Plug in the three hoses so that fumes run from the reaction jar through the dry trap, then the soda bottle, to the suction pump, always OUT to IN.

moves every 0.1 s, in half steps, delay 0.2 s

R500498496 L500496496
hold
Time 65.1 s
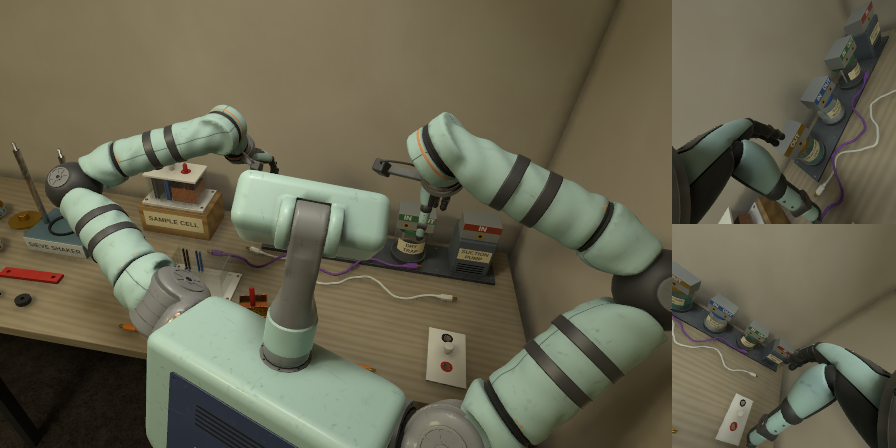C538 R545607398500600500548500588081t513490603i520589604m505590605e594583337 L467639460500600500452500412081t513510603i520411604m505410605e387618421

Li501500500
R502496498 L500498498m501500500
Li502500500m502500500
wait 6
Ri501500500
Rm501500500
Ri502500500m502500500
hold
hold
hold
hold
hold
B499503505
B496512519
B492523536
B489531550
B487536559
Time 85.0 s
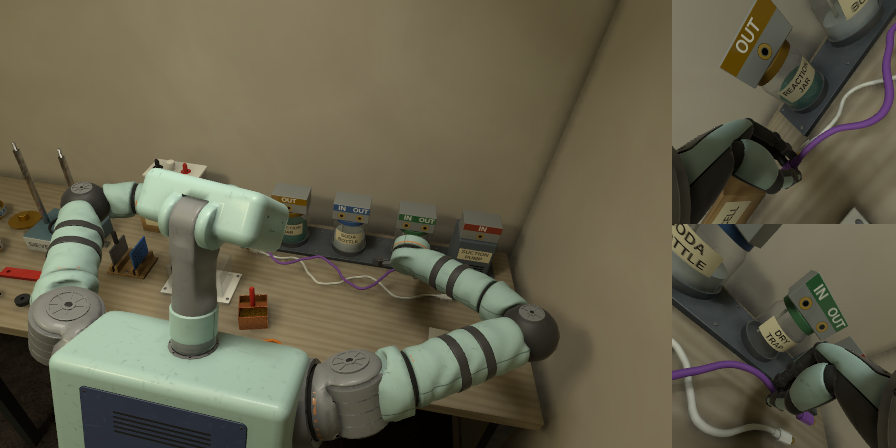C538 R565692451518598511540482590002t512526605i520540605m506542607e588637360 L455692471487599498475495403010t512474604i520453605m505449605e382640437

R549500442493508503500 L549506457499508498500t500490497i499504499
R544508446493508503500 L549512457499508498500
R538514453495506502500 L545520463500506500500
R527522466496504500500 L530528474500504500500
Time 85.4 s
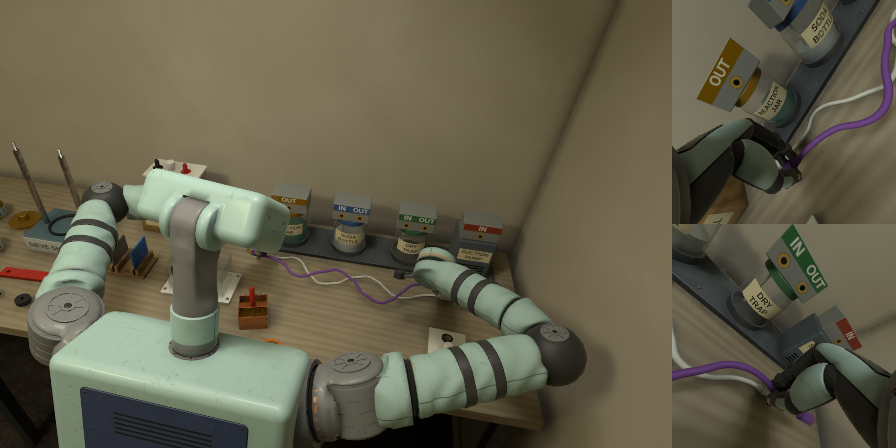C538 R578694437516599505546488588002t512526605i520540605m506542607e589632347 L468695461487599499469494405010t512473604i520452606m505449605e391641439

R514528481 L515532485
R503532492 L506534493499502498500
R499534498 L500534496
R497532499 L497534497
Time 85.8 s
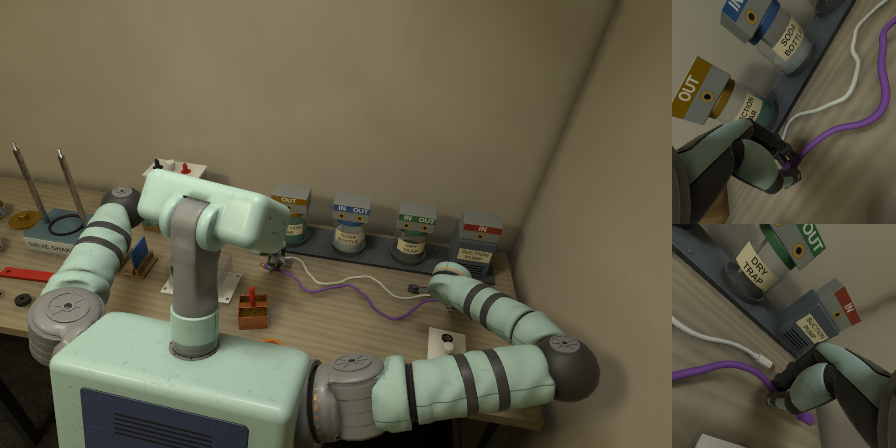C538 R583701432516599503548489587002t512526605i520540605m506542607e589632345 L473702458487599499467494406010t512473604i520452606m505449605e396646440

R497528497 L497528499
R499514498 L497514499
Lt502489497m500505498
R498502501t501513497m499493496 Lt502488496
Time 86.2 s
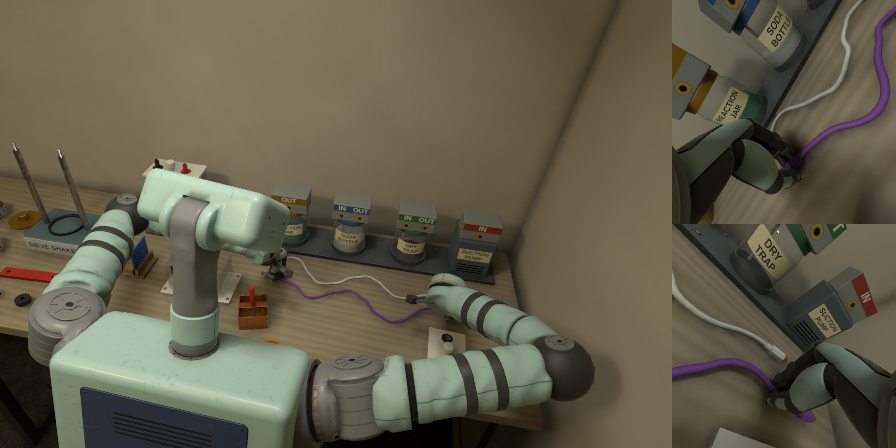C538 R583706432516599503548489587002t513527605i520540605m506542607e590635346 L473707458487599499467495406010t511474604i520453605m505449605e397649440

Rt501514496i498496498m499492496 Lt502486496i499505498m499506497
Rt501515496 Lt502490497i500504499m499505498
Rt501510497i500501500m499498497 Lt501497499i500501500m500501500
Rt501500499i501512502m500508499 Lt500501500i500499500m501499500
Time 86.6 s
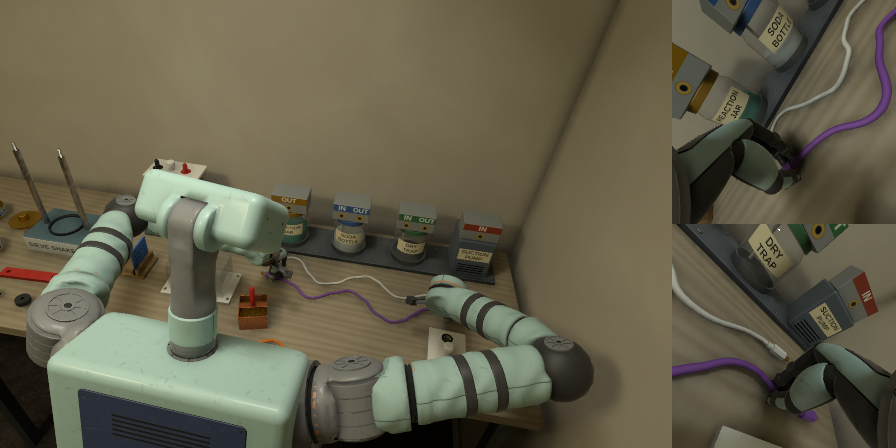C538 R583706432516599503548489587002t512527605i520541605m506542607e590635347 L473707458488599499467495406009t512473604i520453605m505450604e396649440

Rt500494499i501516500m499515498 Lt500501500i500498500m501498500
Rt500492499i500517499m500515499 Lt500501500i500497500m500497500
Rt501491500 Lt500501500i500496501
Rt501491500i500506499m500504500 Lt500505500i500490501m500494500
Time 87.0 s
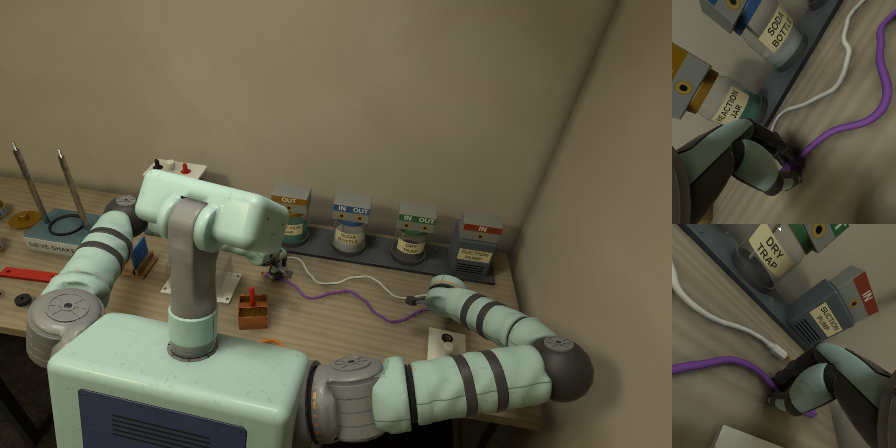C538 R583707432516599503548490587013t512526604i520551607m506553605e590635347 L473707458488599499467495406013t511476604i520454605m506448604e396649440

Rt501491501i500501500 Lt501506500i501485501
Rt501491501 Li501483501m500496501
R497498499500500500500t501492502 Lt501500500i501482502m500498501
Rt501493502 Li501483502
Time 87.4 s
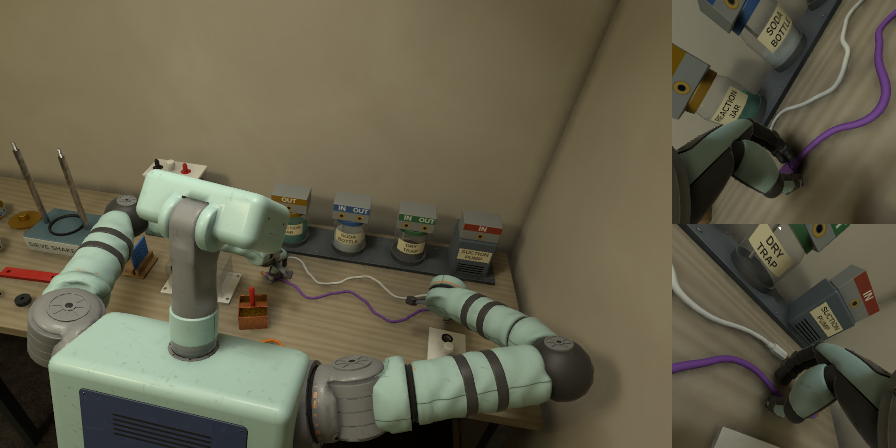C538 R583707432516599503548489587025t512521603i520559605m505559605e590635347 L473707458487599499467495406024t512482604i519449603m506443604e396650440

Li501484502m500498501
Rt501492501i500502500m500502500 Lt500501500i501483502m500496501
R498498501t501492501 L496504502i501483502
R498494501t501492501m500501500 L496498502m499495501
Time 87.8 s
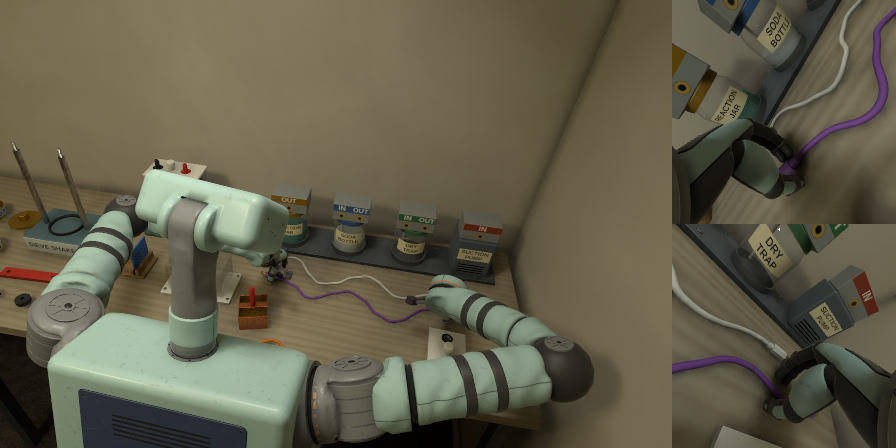C538 R583706432516599503548490587027t513519604i520558605m505559605e590635347 L473707457487599499467495406026t512481604i519443603m506442605e396650440

R498476501 L496482502i502485502
R499456503500498500500 L495462504i502490502m500500499
R504454514498488501500t500503499 L481456517502500499500i500505500m500502499
R509464525498478501500t499506499 L464466533505500498500i499512500
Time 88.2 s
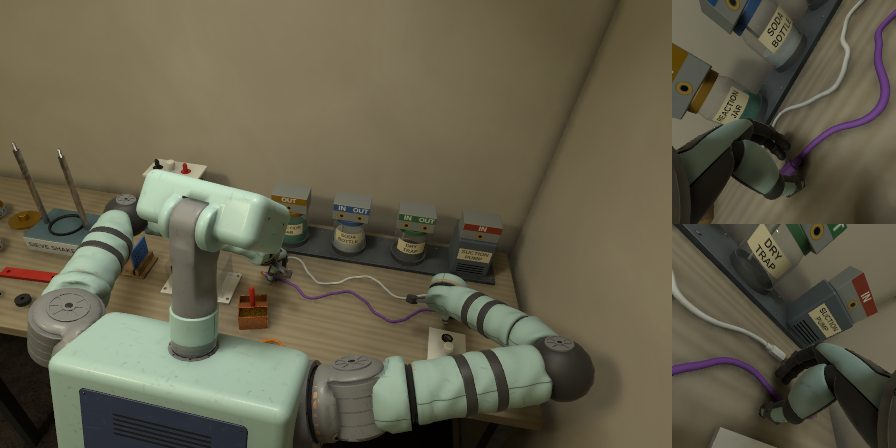C538 R583704433516599503548490587036t513512605i520560605m506561605e589633345 L473705458487599499467494406037t512482604i521427606m505437606e396647440

R510480533498474501500 L452480549507502497500i499511499m500501500
R512490538496472502500 L444488562508504499500i500507499
R512494538496470502500 L439492566508502499500
R513492536498472501500e499506527 L440492563507502497500i500501500
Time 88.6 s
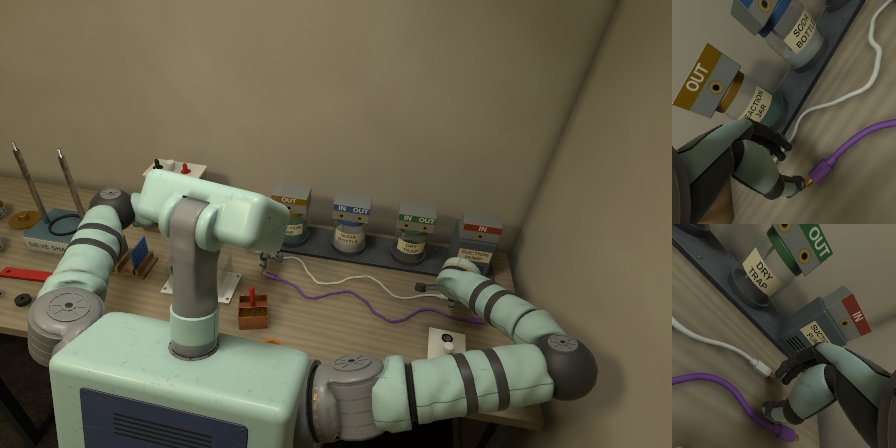C538 R585698439515599503533492594031t513517604i520560605m506561605e589633347 L465699467488599503466499406031t512482604i520437605m505439605e385646438

R510492528498478501500 L452492549507502497500
R507492521497484499500 L463492536505502498500
R504496509499490498500 L479494518
L493498505
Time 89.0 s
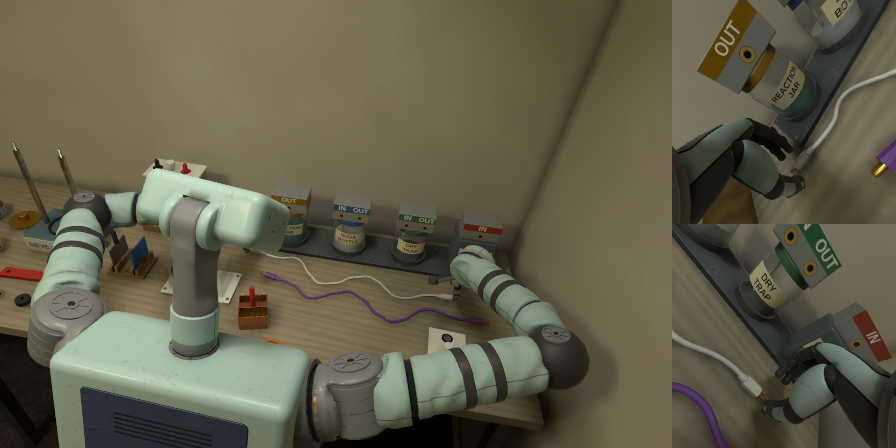C538 R588697447513599503513496599031t513517604i520560605m505561605e589634351 L452697480491599508464504407030t512482604i520439605m505439605e375646436

hold
hold
R483508501 L515512495509502490500t501498500i500502500m500502500
R470520502t500502500i500498500m500498500 L533526494517504479500t501497500m500501500
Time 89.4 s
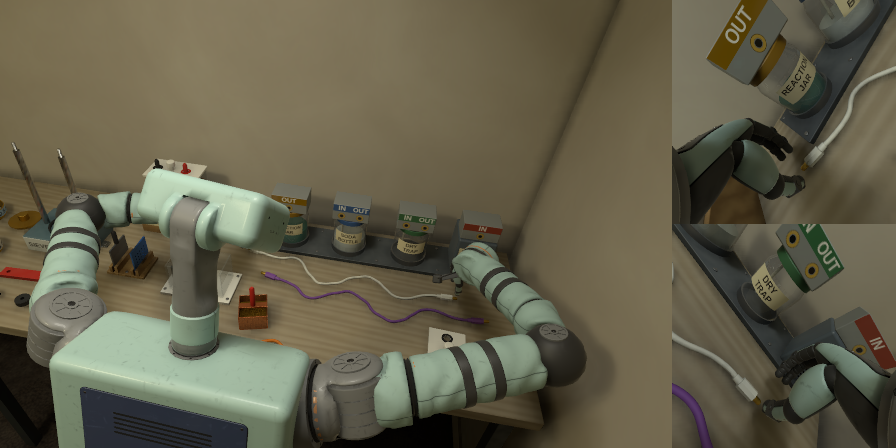C538 R588697447513599503512495599031t513517604i520560605m506561605e589634351 L452697481491599509464505407030t512482604i520439605m505439605e375647436

R468526501t500503500i500499500m500499500 L531530495515504480500t500498500m500501500
R472524501t501507499i500497500m500497499 L520528496511504486500t500497500i500502500m500501500
R485516500t500501500i500501500m500499500 L509524496506502493500t501492498i499504499m500504499
R493512499t500505500i500498500m500497500 L501518497500500500500t500501500i500500501m500501500
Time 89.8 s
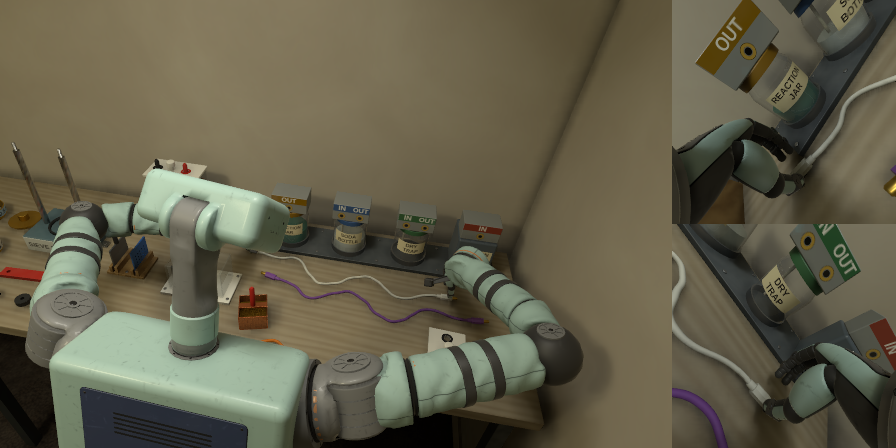C538 R583702448513599503512495599027t513519604i520559605m505559605e589637354 L458703481502598519463518409026t513480604i520441605m505441605e375655435

R497510497t500498501i500500501m500500501 L498512495493498510500i500499500
R497510497 L498508490486498517500e526484510
R499510498 L495506489486500517500e524482509
R500508500m500501500 L494506485490500511500t500506501
